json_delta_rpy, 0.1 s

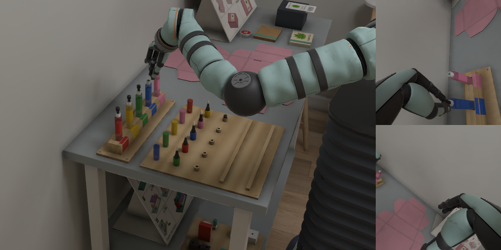R 419 -157 423, 0 0 -100, 100 0 0, 81, tips 13 -10 103, 18 89 104, 3 90 105. L 628 217 134, 15 21 -97, -82 58 0, 1, tips 13 -28 105, 13 -46 106, 5 -36 58. Base. Camera -19 1213 765, 39 -73 -56, -87 -50 5

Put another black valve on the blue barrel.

{"left": {"position": {"x": 2.0, "y": 0.4, "z": -0.1}, "grip": 0.00}}
